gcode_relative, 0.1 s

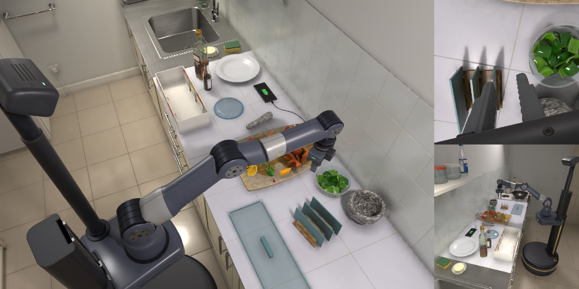R 684 -216 211, 1 0 -100, 98 21 1, 26. Base. Camera -20 -592 1226, 37 52 -77, 79 -62 -4

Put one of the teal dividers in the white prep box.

M100 (base) 9.1 23.4 -2.8
